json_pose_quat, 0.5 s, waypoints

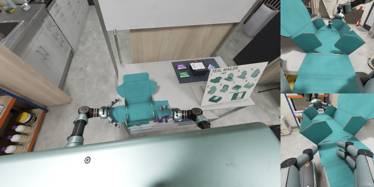R 340 -190 23, 26 90 -36, 96 -27 3, 43, tips 0 -31 145, 12 30 147, -12 30 147. L 384 109 36, 2 -95 -30, -100 -3 0, 126, tips 0 102 126, 12 -100 130, -12 -102 129. Base. Head -7 60. Camera 115 -8 755, 49 -6 -87, -12 -99 0
{"right": {"position": [0.340, -0.190, 0.023], "rotation": [0.333, -0.653, -0.503, -0.458], "gripper": 0.043, "thumb": [0.000, -0.031, 0.145], "index": [0.012, 0.030, 0.147], "middle": [-0.012, 0.030, 0.147]}, "left": {"position": [0.384, 0.109, 0.036], "rotation": [0.412, 0.578, -0.564, 0.423], "gripper": 0.126, "thumb": [0.000, 0.102, 0.126], "index": [0.012, -0.100, 0.130], "middle": [-0.012, -0.102, 0.129]}, "base": [0.000, 0.000, 0.000], "head": [-0.121, 1.052]}

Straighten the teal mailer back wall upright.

{"right": {"position": [0.337, -0.190, 0.014], "rotation": [0.338, -0.662, -0.499, -0.446], "gripper": 0.045, "thumb": [0.000, -0.031, 0.146], "index": [0.012, 0.030, 0.146], "middle": [-0.012, 0.033, 0.148]}, "left": {"position": [0.390, 0.061, 0.022], "rotation": [0.412, 0.577, -0.563, 0.424], "thumb": [0.000, 0.099, 0.128], "index": [0.012, -0.097, 0.132], "middle": [-0.012, -0.100, 0.131]}}
